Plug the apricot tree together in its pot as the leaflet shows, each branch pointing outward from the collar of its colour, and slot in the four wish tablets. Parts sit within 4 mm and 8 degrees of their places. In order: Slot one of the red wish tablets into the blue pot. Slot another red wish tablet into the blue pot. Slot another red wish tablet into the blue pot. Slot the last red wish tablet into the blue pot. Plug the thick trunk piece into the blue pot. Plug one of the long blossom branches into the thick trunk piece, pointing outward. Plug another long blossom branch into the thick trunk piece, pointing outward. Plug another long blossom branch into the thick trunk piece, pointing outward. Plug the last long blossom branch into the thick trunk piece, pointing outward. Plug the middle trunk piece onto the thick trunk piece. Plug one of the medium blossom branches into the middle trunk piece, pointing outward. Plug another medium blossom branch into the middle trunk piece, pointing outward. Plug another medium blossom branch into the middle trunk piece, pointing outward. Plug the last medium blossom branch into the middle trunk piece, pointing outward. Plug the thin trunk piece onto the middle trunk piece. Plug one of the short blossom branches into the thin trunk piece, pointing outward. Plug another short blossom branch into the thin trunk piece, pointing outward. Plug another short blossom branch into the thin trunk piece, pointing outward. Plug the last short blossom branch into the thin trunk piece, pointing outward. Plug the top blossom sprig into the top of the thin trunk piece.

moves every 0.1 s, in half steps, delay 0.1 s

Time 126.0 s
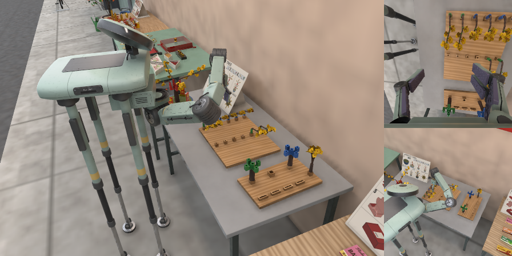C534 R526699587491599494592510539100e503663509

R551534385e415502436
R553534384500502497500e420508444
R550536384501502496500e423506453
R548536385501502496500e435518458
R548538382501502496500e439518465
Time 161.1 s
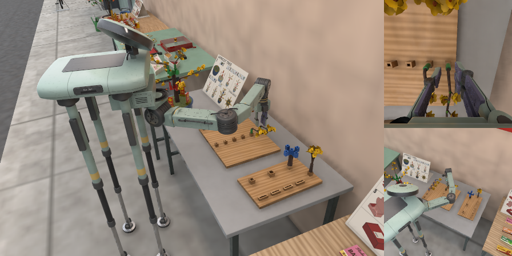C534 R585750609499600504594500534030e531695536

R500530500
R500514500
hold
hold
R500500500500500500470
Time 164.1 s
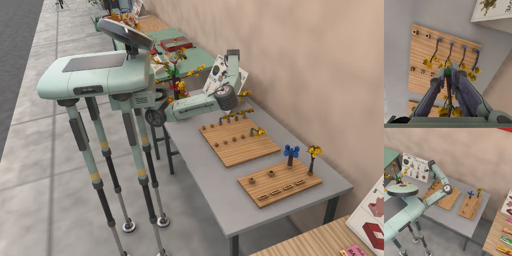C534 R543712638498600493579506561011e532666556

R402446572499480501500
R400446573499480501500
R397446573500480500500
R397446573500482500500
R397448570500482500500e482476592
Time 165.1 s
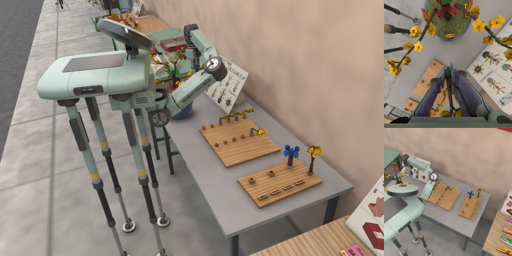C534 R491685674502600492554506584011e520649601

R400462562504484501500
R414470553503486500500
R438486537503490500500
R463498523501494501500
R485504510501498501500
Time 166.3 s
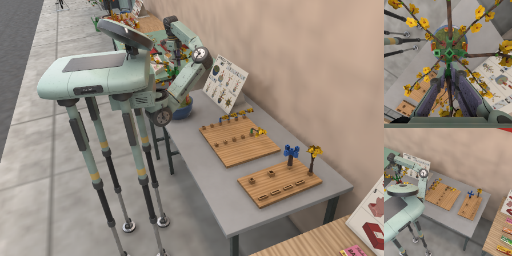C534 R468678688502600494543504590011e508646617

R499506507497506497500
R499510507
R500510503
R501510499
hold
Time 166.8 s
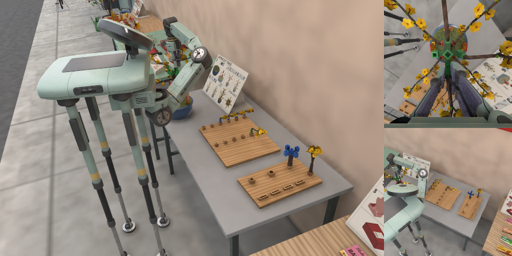C534 R468680689503600493546505589011e508646618

R500504500
R500506500
R500508500
R500506500
R500504500
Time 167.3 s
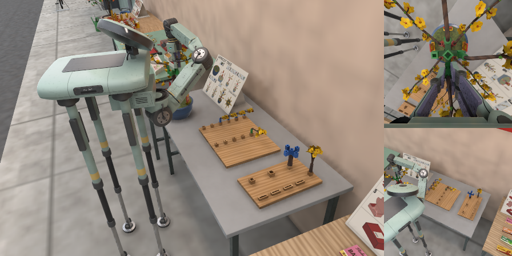C534 R468681689503600493546505589011e508647618

hold
hold
hold
R500506500
R501512499
R501518499
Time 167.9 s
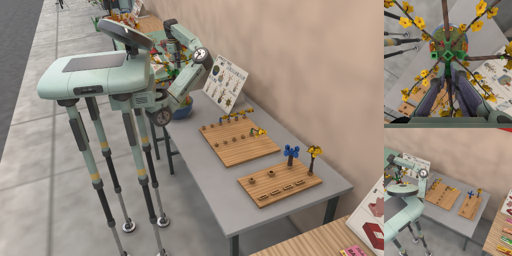C534 R468683689503600493546505589011e509648618

R501516499
R500514500
R500510500
hold
hold
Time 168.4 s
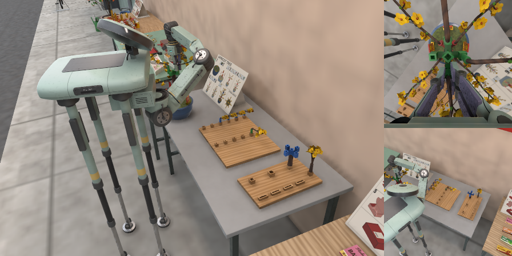C534 R468685689503600493546505589011e510649617

R500504500
hold
R500504500500500500519
hold
hold
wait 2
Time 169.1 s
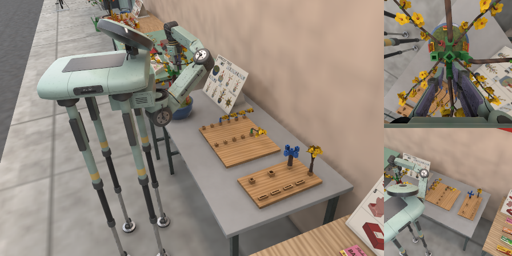C534 R468685688503600493546504589027e510649617

hold
R500502500
R499494501
R500484503
R500470503
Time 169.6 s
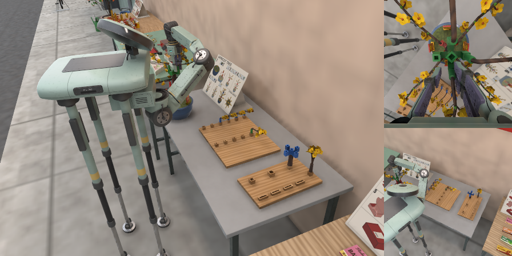C534 R468685689503600493546505589030e509648618

R500458500
R501442493504502501500e494484492
R507432479510502504500e510496482
R519428455514504506500e529498456
R532440433514508506500
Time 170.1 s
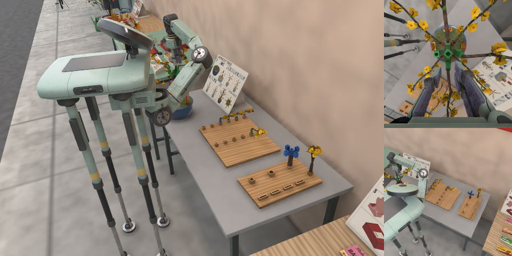C534 R469671686501600498546501589030e510646613

R546462413510512504500
R559488400504514504500
R575516398500516503500
R584536406496518501500e547526386
R593552417494518500500
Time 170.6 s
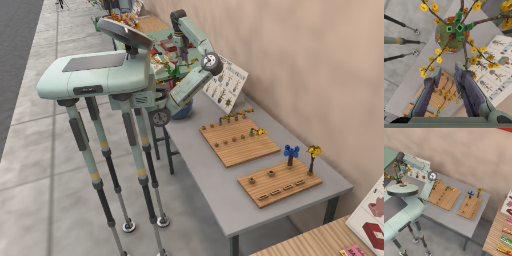C534 R484666663498600505557497582030e523649587

R594560430496518501500
R598570437496518501500
R600572441496518501500e520544411
R597572444496518501500e506530408
R594574444496518501500e495516408
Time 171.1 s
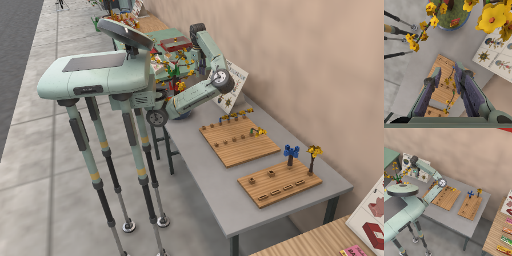C534 R509683646498600502569500572030e530660562

R594576444497518500500e496526415
R596576443499518499500e491522418
R593576443500518500500e485520424
R590576443500520500500e487526434
R589576441500520500500
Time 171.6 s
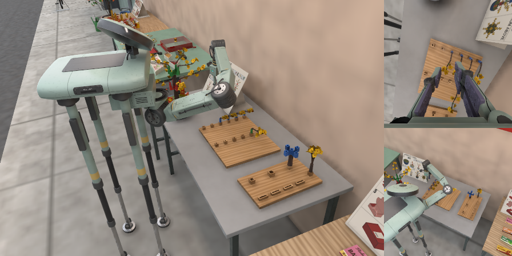C534 R533703631497600501580502560030e528666542

R590578443499518499500
R591582441500518497500
R587582443501518499500
R586582441501520499500
R583582444500518497500
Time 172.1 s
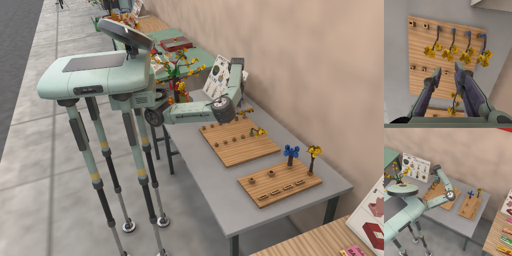C534 R556724616496600502589502546030e526679530

R576582448501516496500
R566576456501512496500
R542556471501508499500
R523540486501506499500
R507520496
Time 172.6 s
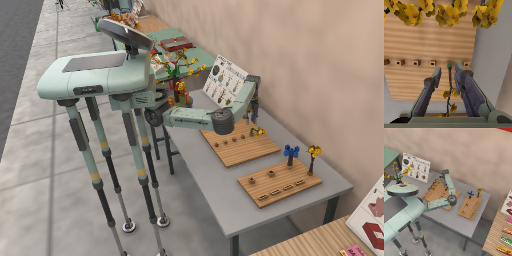C534 R571742605498600504594501535030e525688526

hold
hold
hold
hold
R500510500499500499500
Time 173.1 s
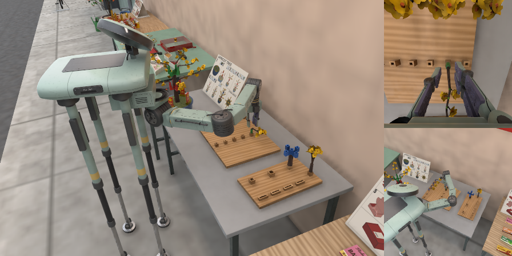C534 R572744605499600504594500534030e525688526

R500524500
R500542500
R500550500
R499546501
R500530500
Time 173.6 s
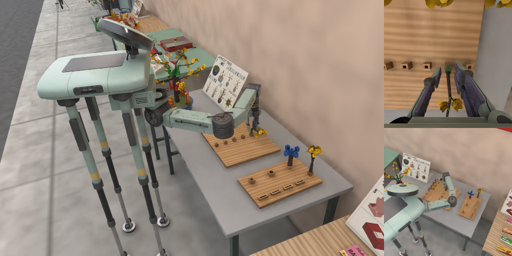C534 R572753605499600503594500534030e525693526

R500516500
hold
R500500500
R500498500499500499470
hold
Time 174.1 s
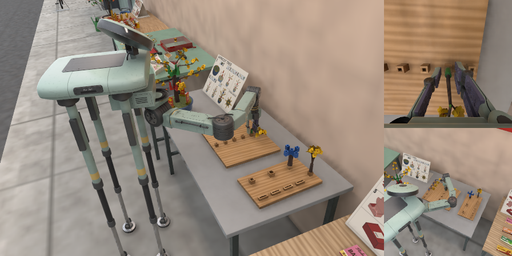C534 R572755605499600503594500534030e525693526

hold
hold
hold
hold
hold
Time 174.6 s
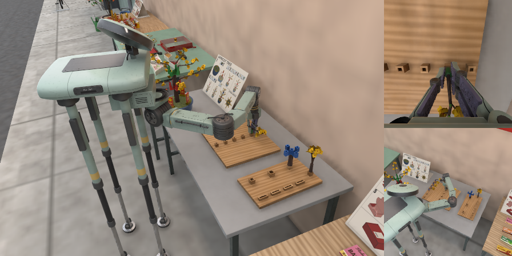C534 R572755605500600503594499534011e525693526

hold
hold
hold
R500490500
R500480500
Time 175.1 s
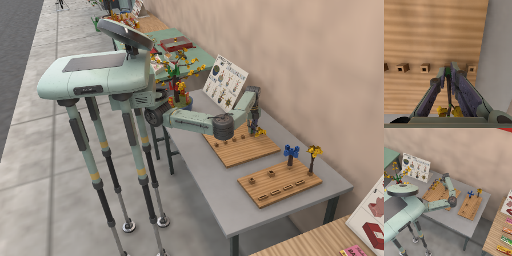C534 R572755605499600502594500535011e525693526

R499466499
R497458500
R487450507499502501500
R472442520499506501500
R447428537499512501500
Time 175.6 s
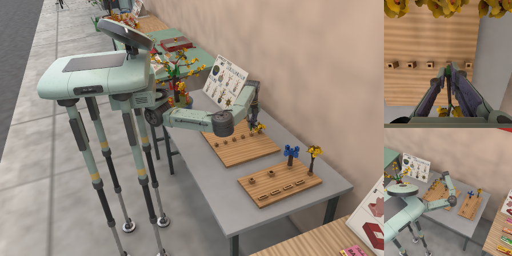C534 R569743606499600502595500533011e525687526

R428420547496516501500
R416414554496518501500
R410414557497518503500
R409416559499518504500e507452538
R409418559499518504500
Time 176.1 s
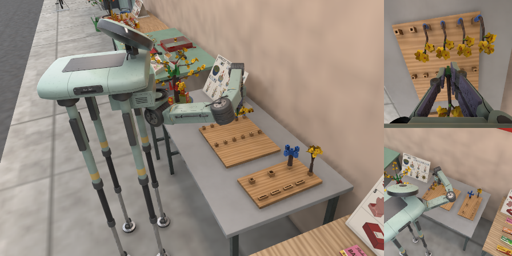C534 R548722620499600500598501518011e526673533

R406420559499516501500
R403420559499516501500
R404422557500516503500
R404424557500516503500
R402428557500516503500e495450562
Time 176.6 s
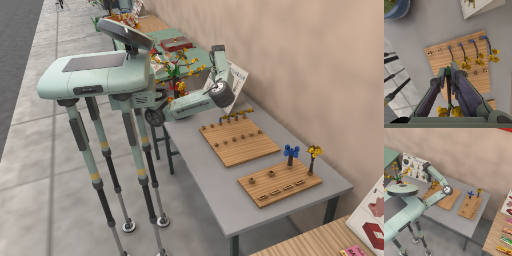C534 R524701635498600499600502503011e526658546

R400432559501518501500e502466572
R397434562501518501500e504474582
R396440563500518500500e501474593
R393448566499518501500e500482606
R395454567499518501500e497490617
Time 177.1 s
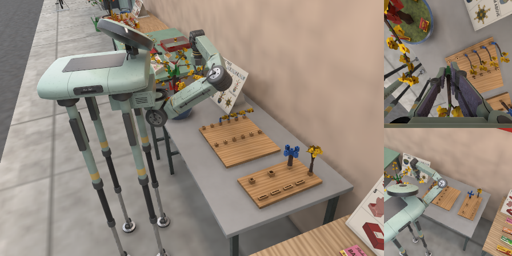C534 R497685650499600499599501487011e526650569

R393462572497520500500e484488622
R392468576497522500500e474490629
R395474582497522500500e463492629
R402480586499522499500e453494628
R413486586499524499500e444492614
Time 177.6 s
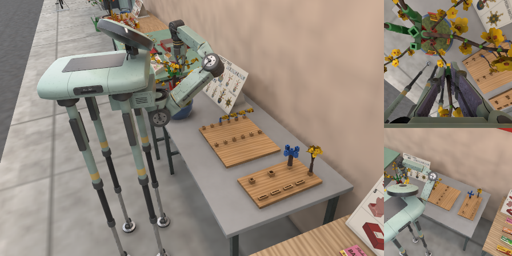C534 R470677670499600496595500469011e517647602

R430492580500522497500e449506601
R455502560501516499500e465512572
R473510538
R492510517501504501500
hold
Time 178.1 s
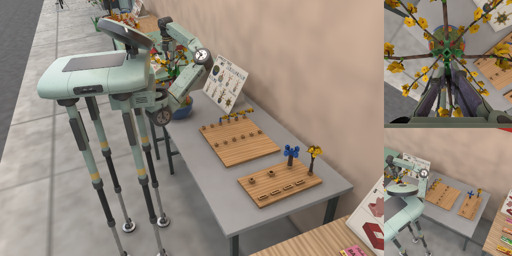C534 R459677684500600496591498458011e509648618

hold
hold
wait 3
R497506500501502499500
R497510500501504499500
R497510500
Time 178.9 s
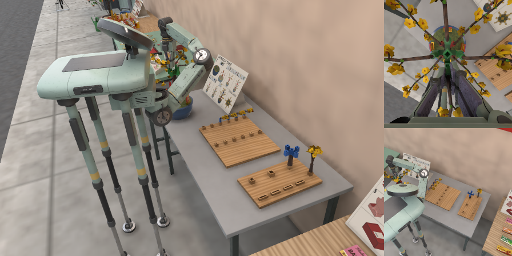C534 R459678684500600496590499457011e509648618

hold
R500504500
R500506500
R500508500
R500506500
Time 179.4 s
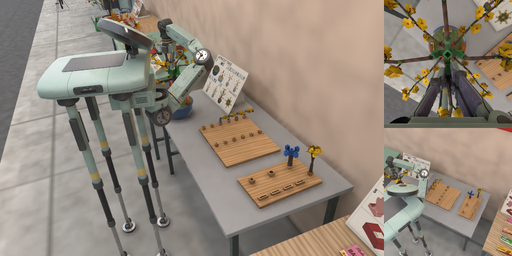C534 R459680684500600497590498456011e510649618

R500504500
hold
hold
hold
R500506500
R500514500
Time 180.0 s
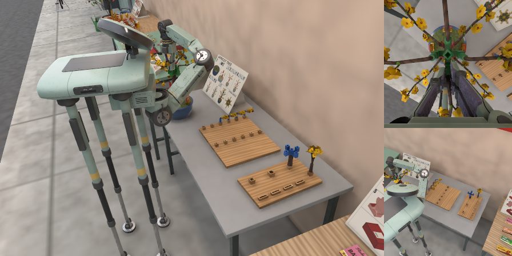C534 R459681684500600497590499456011e510649618

R500518500
R500516500
R500512500
R500510500
hold
